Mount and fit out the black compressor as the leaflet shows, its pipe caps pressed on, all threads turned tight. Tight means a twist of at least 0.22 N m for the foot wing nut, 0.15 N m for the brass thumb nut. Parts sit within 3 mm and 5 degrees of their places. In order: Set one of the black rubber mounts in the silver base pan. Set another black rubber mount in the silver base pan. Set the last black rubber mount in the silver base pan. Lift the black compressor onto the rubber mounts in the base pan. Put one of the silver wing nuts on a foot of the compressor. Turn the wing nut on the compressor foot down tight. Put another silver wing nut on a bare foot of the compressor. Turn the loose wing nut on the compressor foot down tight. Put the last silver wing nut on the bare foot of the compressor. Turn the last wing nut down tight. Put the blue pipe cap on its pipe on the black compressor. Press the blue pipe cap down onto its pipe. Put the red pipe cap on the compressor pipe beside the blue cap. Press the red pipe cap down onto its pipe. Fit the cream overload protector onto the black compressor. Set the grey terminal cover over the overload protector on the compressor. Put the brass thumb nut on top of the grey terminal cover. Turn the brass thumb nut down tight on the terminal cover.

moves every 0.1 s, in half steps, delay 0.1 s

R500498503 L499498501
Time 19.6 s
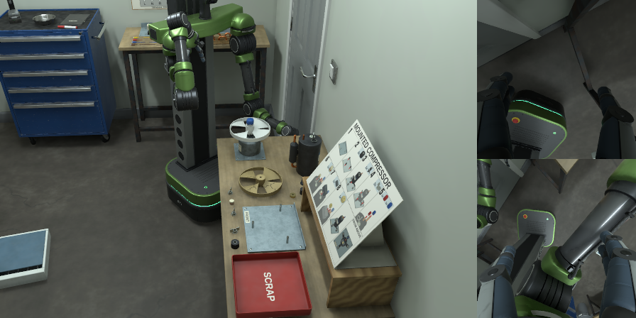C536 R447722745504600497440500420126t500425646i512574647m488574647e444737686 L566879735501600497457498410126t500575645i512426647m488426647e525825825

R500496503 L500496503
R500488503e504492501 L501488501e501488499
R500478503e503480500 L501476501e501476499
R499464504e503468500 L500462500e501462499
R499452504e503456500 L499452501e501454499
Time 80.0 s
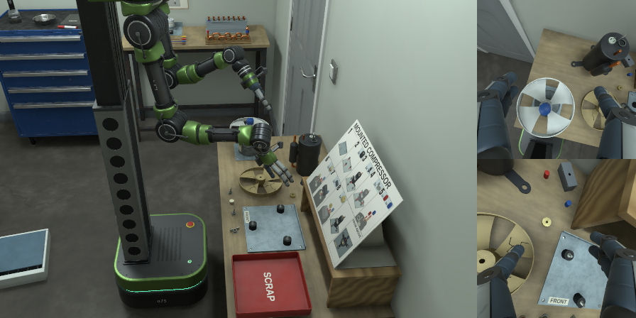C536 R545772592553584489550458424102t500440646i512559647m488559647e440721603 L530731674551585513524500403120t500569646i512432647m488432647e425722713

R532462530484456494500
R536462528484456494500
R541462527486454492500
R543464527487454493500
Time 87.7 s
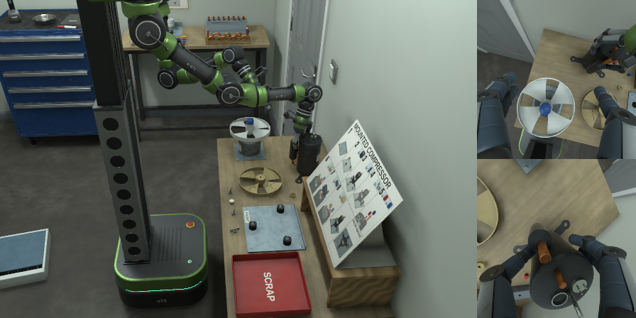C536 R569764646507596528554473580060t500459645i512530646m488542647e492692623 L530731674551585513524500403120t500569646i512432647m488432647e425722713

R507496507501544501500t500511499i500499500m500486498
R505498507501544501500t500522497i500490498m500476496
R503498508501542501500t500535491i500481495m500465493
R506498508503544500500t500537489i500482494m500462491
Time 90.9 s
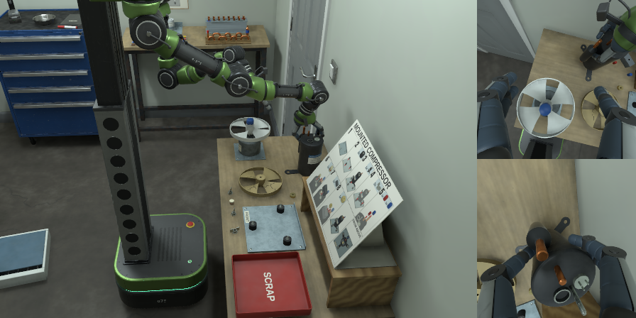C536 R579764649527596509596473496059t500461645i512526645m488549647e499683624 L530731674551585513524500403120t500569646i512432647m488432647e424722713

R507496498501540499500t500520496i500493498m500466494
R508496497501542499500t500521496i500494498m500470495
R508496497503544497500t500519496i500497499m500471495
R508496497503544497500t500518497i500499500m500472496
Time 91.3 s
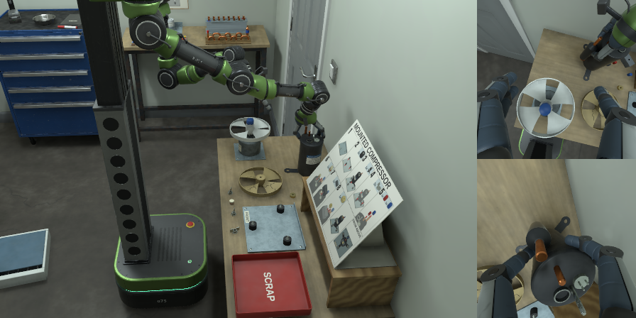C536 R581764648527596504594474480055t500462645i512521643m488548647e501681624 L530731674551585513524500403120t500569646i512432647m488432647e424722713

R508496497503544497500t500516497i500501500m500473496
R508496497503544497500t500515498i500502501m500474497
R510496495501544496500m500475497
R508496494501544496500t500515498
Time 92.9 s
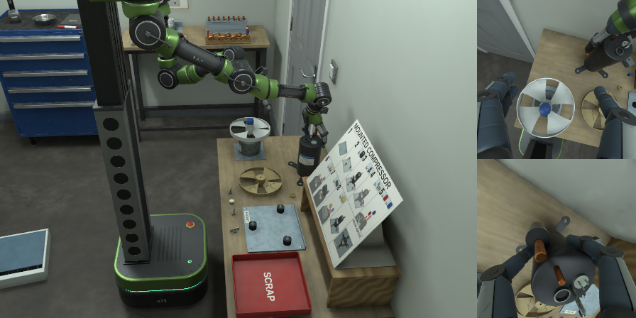C536 R587764643523596484556474422057t500461645i512522644m488548647e502679622 L530731674551585513524500403120t500569646i512432647m488432647e425722713

R504496490498544496500
R504496490500542497500
R502496491498538496500
R501496493498532496500
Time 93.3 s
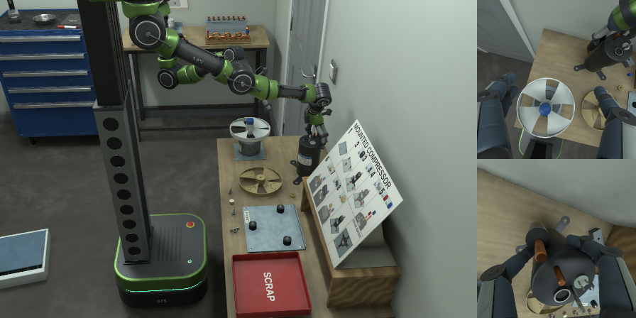C536 R587764642519596480542474413057t500461645i512523644m488548647e502680622 L530731674551585513524500403120t500569646i512432647m488432647e425722713

R500496497498526496500t500508499m500487499
R499496499t500499500m500501500
Rt500498500i500502500m500502500
Rt500497500i500503500m500502500
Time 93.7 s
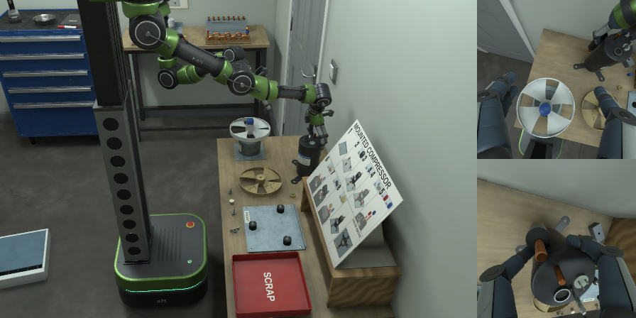C536 R587764641518596479534473410060t500459645i512523645m488551647e501681621 L530731674551585513524500403120t500569646i512432647m488432647e425722713

Rt500497500i500505500m500502500
Rt500493500i500514501m500506500
Rt500483500i500532501m500516499
Rt500478500i500530502m500519499
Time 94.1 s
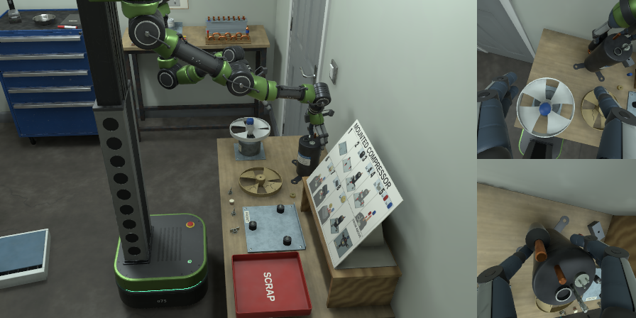C536 R588764641519596478532473409081t500450645i512539646m488559647e501681621 L530731674551585513524500403120t500569646i512432647m488432647e425722713

Rt500488500m500510499
Rt500497500m500499500
Rt500502500m500493500
Rm500493500
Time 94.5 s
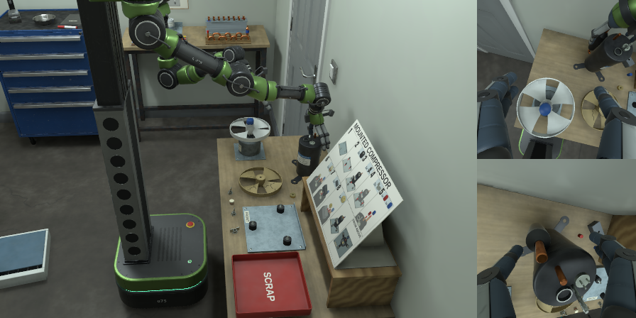C536 R588764641519596478532473409106t500439645i512558647m488566647e501681622 L530731674551585513524500403120t500569646i512432647m488432647e425722713

Rm500494500
Rm500496500
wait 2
Rm500499500
hold
R494496497
hold
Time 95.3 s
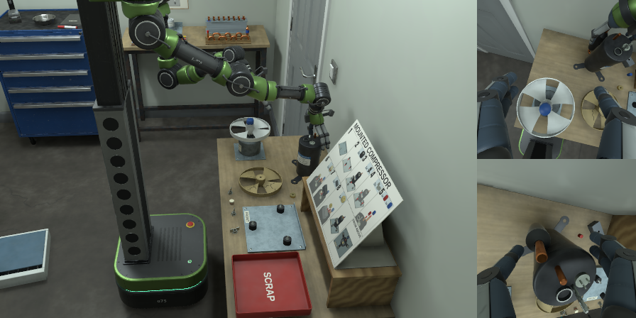C536 R588764641519596478531473409102t500439645i512558647m488560646e501681622 L530731674551585513524500403120t500569646i512432647m488432647e425722713

hold
R494498500
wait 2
R496480499
R496460499t500496500i500505499m500504500
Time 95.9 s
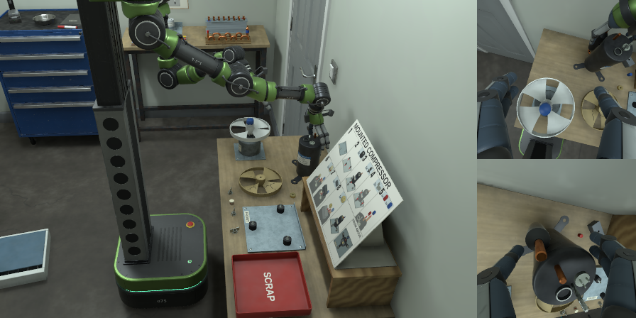C536 R587764641519596478531473409102t500439645i512558647m488560646e500683621 L530731674551585513524500403120t500569646i512432647m488432647e425722713

R493432499501502499500t500492500i500510499m500508500
R489414498504502496500i500508500
R476406497511504491500i500505500
R459406495518506487500
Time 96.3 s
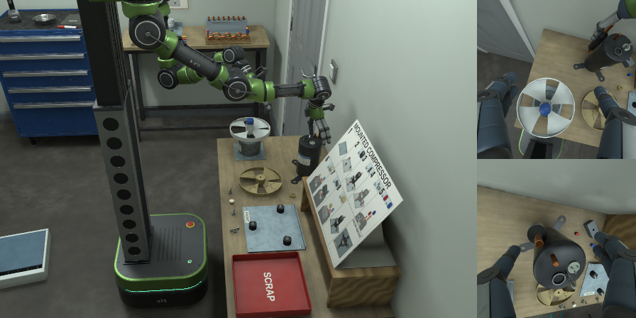C536 R587753641520596479530473409118t500432645i512567646m488567646e495690620 L530731674551585513524500403120t500569646i512432647m488432647e425722713

R440414491525506479500
R430424490529508475500
R423432489531508472500
R422434490531506472500
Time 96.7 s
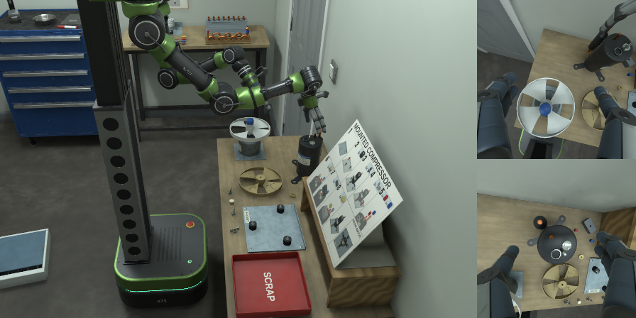C536 R578739640531595491524483404119t500431645i512568646m488568646e479704615 L530731674551585512524500403120t500569646i512432647m488432647e425722713

R425432490530506471500
R430432493527504471500
R443440494522502477500
R456454497516502482500
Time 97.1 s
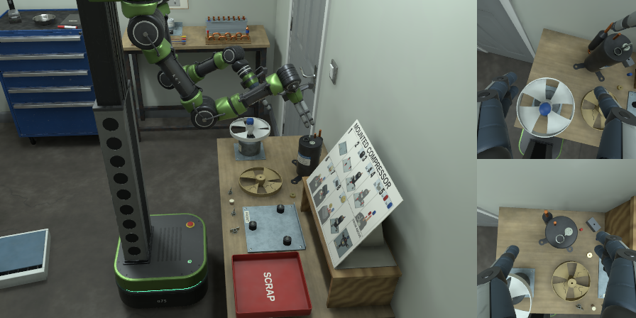C536 R567729639545589504520494402119t500431645i512568646m488568646e467712611 L530731674551585513524500403120t500569646i512432647m488432647e425722713

R474470498510500490500
hold
R496496499501500499500
hold
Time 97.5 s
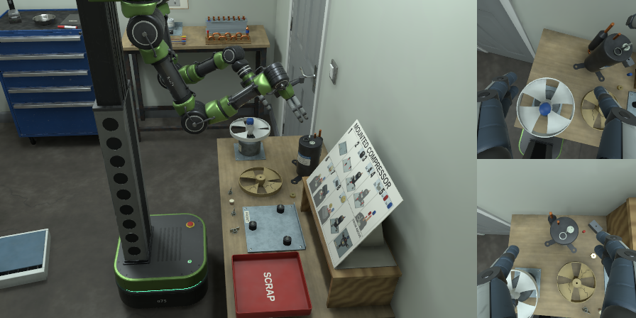C536 R562722639552585510519500402119t500431645i512568646m488568646e460715609 L530731674551585513524500403120t500569646i512432647m488432647e425722713

hold
R496498502
R496500502 L496502502
R496512502e503514500 L497512500e501514499
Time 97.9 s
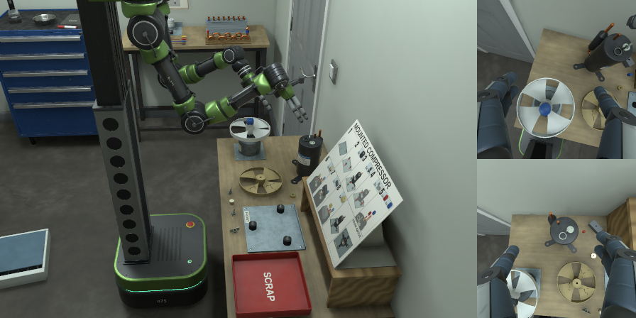C536 R562723639552585510519500402119t500431645i512568646m488568646e460715609 L530731674551585513524500403120t500569646i512432647m488432647e425722713

R499530501e503532500 L497532500e503532500
R499550501e503548500 L499550501e501548499
R500560500e500554500 L499560501e500554500
R499562499e499554499 L499562501e499554501
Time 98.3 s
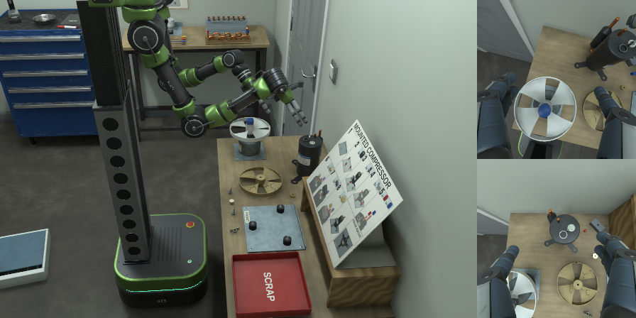C536 R562730639552585510519500402119t500431645i512568646m488568646e459722609 L530738674551585513524500403120t500569646i512432647m488432647e424728713

R497554500e500554500 L497554500e500554500
R497538500e506548500 L497538500e507550498
hold
hold
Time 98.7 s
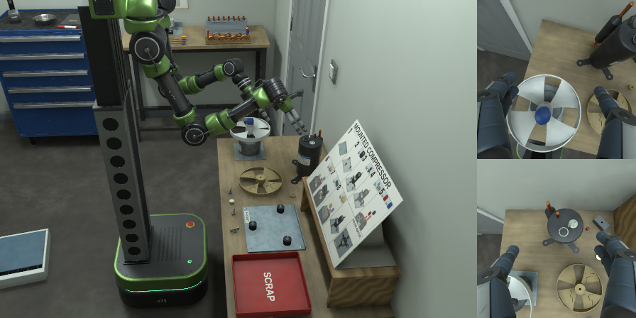C536 R562738639552585510519500402119t500431645i512568646m488568646e460730609 L530746674551585513524500403120t500569646i512432647m488432647e425736713

hold
L497500500
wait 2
R497510497503496494500
R498522493504492487500
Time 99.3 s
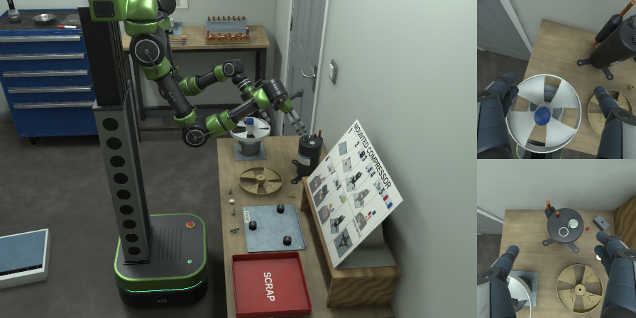C536 R562737639552585510519500402119t500431645i512568646m488568646e459730609 L530746674551585513524500403120t500569646i512432647m488432647e425737713

R498542485506486476500
R499556477509482467500
R493568469510480463500
R492574465513478460500
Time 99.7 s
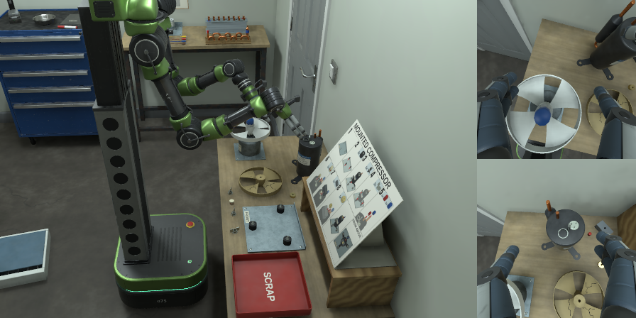C536 R562745636562576518527501404119t500431645i512568646m488568646e450734607 L530746674551585513524500403120t500569646i512432647m488432647e425737713

R487578461514478458500
R486582457515478460500 L501500499
R484584455517478461500 L511500488
R485584454517478461500 L526502475500502500500
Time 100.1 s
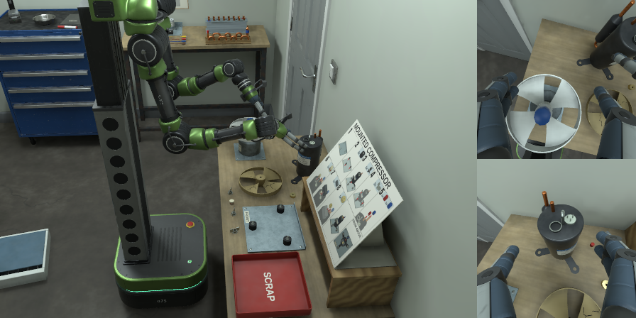C536 R561758630575558532540500408119t500431645i512568646m488568646e440736605 L530746674551585513524500403120t500569646i512432647m488432647e425737713

R491582459520478461500 L546502453500504500500
R499576469521478462500 L564502437499506501500
R514566485523478464500 L576498421499506501500
R525554499520478467500 L580492413500508503500
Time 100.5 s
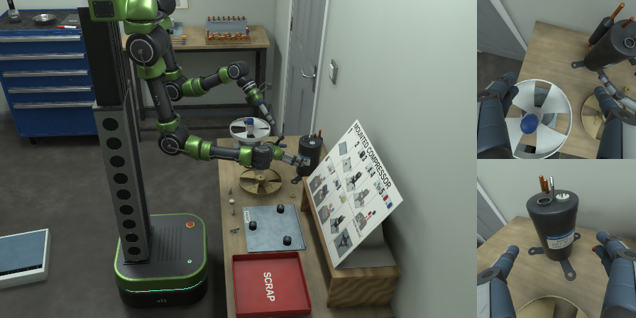C536 R560771624580536548551501414119t500431645i512568646m488568646e443735602 L538747666551585511522500402120t500569646i512432647m488432647e436735708

R530536512516484474500 L581486409499508501500
R528520517512488481500 L580484408499508501500
R516508515507494490500 L580486411499506501500
R507500510503496494500 L580492413499508501500
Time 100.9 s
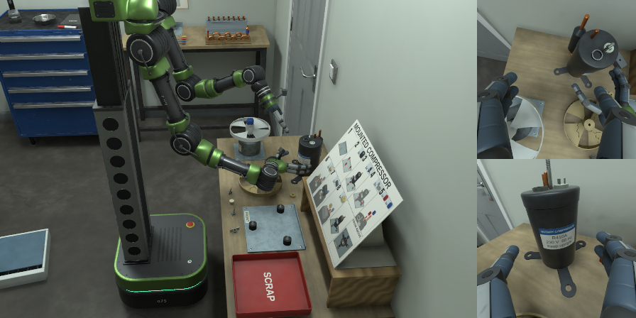C536 R565777625579519558559501419119t500431645i512568646m488568646e455732599 L552745650550586509518500402120t500569646i512432647m488432647e451728698

L581506425
L574522441499508501500
L558532464
L540534483
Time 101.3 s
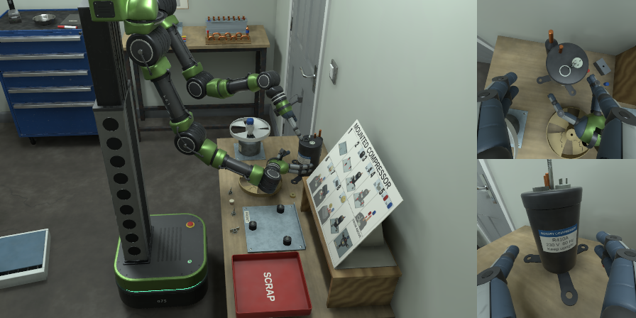C536 R566777626579517559560500420119t500431645i512568646m488568646e456731599 L566747637549587507514501401120t500569646i512432647m488432647e463720690

L520524496499502499500
L507510501499502499500
R496498502
hold
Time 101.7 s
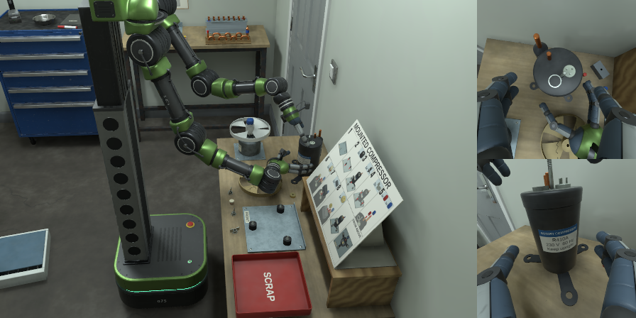C536 R566777626579517559560500420119t500431645i512568646m488568646e456731599 L570751635549587506512500401120t500569646i512432647m488432647e465719690

hold
hold
hold
hold
R502500504
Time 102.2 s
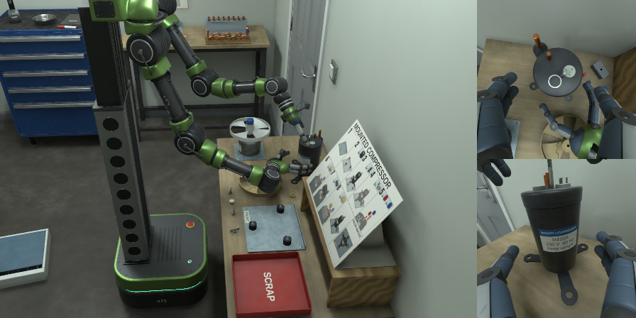C536 R566777626579517559560500420119t500431645i512568646m488568646e456731599 L570751635549587506512500401120t500569646i512432647m488432647e465719690

hold
hold
hold
hold
R513500512 L504510501
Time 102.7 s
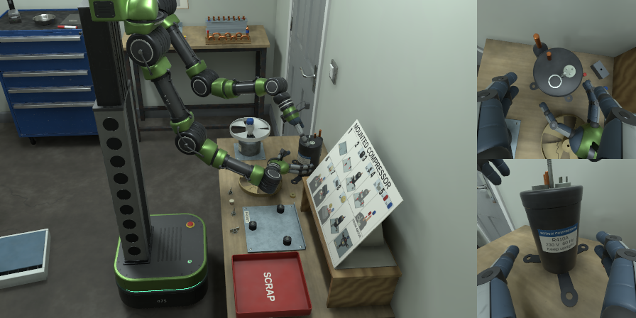C536 R566778626579517559560500420119t500431645i512568646m488568646e457731598 L570751635549587506512500401120t500569646i512432647m488432647e465719690

R531504523 L511522502
R547506535 L520536502
R553508540 L524544503499502499500
R550508541 L527548503
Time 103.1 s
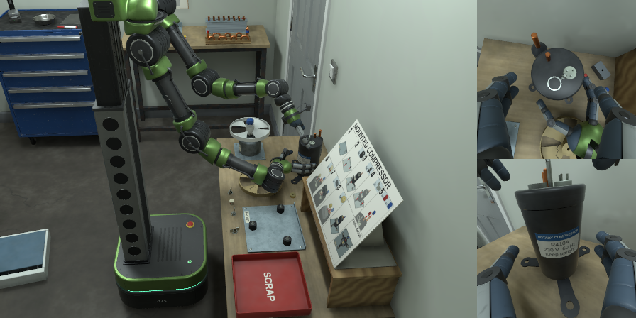C536 R571778630579517559560500420119t500431645i512568646m488568646e465728598 L572755635549587506512500401120t500569646i512432647m488432647e467718690

R541506535 L526546505
R525504523 L523540505
L516532504
L509518502
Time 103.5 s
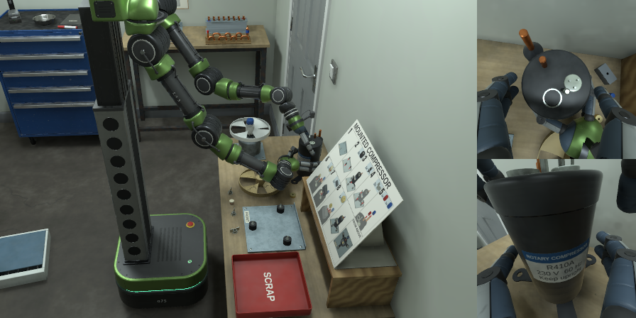C536 R578780635579517559560500420119t500431645i512568646m488568646e473723599 L577763636550587506512500401120t500569646i512432647m488432647e470715689

L501506501500500500500
hold
Rt500505500i500495500m500495500 Lt500496500i500504500m500504500
Rt500506500m500494500
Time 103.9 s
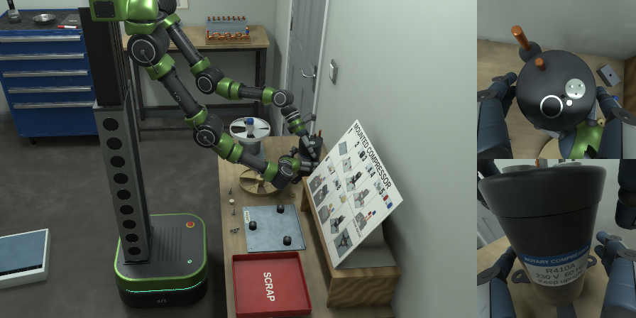C536 R579780635579517559560500420116t500432645i512567647m488566646e473723599 L578765636550587506512500401117t500568646i512433647m488433647e470715689

Rt500505500i500495500m500495500 Lt500496500i500504500m500504500
R499496501t500505500i500495500m500495500 Lt500496500i500504500m500504500
Rt500505500i500495500m500495500 Lt500496500i500504500m500504500
Rt500505500i500495500m500494500 L497498503t500496500i500504500m500504500
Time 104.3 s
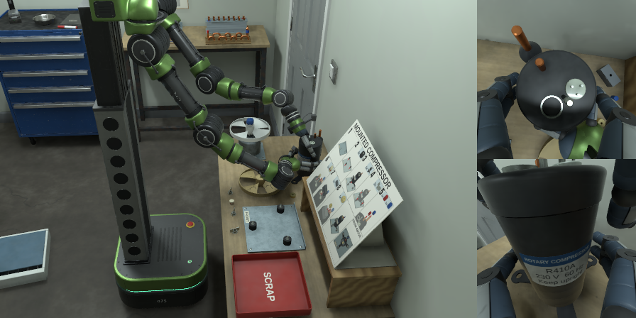C536 R579780635579517559560500420102t500440645i512560647m488559646e473723599 L578765636550587506512500401106t500562646i512439647m488439647e470715689

Rt500505500i500495500m500494500 Lt500496500i500504500m500504500
Rt500500501i500495500m500494500 Lt500496500i500504500m500504500
R497498500500502500500t500499500i500495500m500494500 Lt500496500i500504500m500504500
Ri500495500m500494500 Lt500496500i500504500m500504500
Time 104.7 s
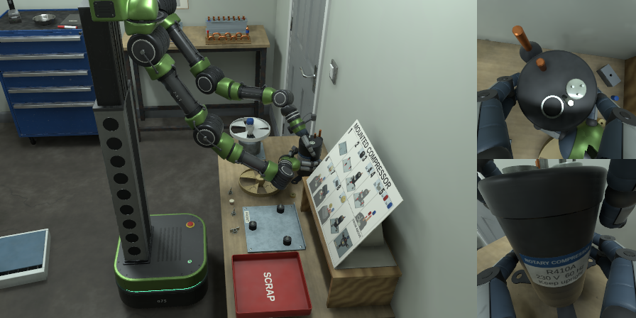C536 R579780635579517559560500420095t500440646i512554646m488552646e473723599 L578765636550587506512500401097t500558646i512444647m488444647e470715689

Ri500495500m500494500 Lt500496500i500504500m500504500
Ri500495500m500500501 Lt500501500i500504500m500504500
Ri500494500 Lt500493500i500505500m500505500
Rt500509501m500493500 Lt500477500i500516501m500516501
Rt500525501i500483500m500481499 Lt500462496i500527499m500527499
Rt500539497i500472497m500471496 Lt500459494i500531498m500531498
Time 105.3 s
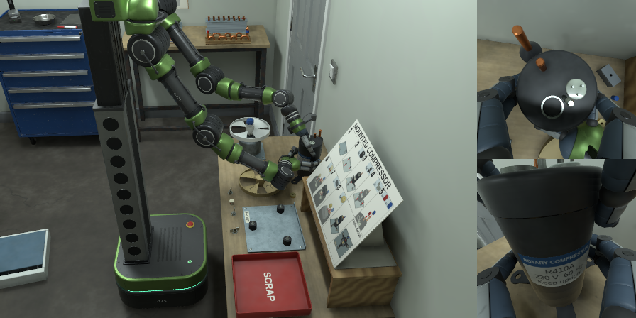C536 R579780635579517559560500420091t500441645i512550646m488550647e473724599 L578765636550587506512500401091t500555646i512446647m488447647e470715689

Rt500542496i500468497m500468496 Lt500459493i500533497m500533497
R496496502t500542495i500467496m500467495
hold
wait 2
R496484502 L497484503
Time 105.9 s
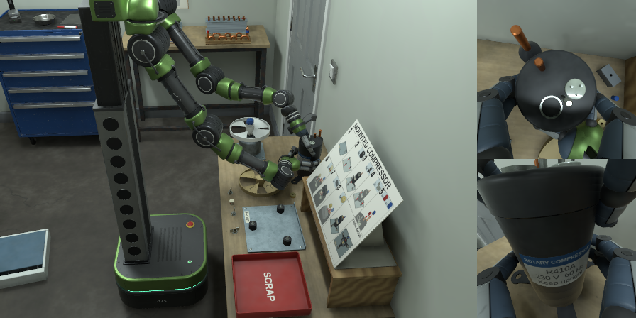C536 R579780635579517559560500420089t500443645i512549646m488549647e472724599 L578765635550587506512500401090t500553645i512446647m488447647e470715689

R497468500 L497468503
R497444500 L497444503
R496422502 L494420503
R486404501501506496500 L485402502498506496500
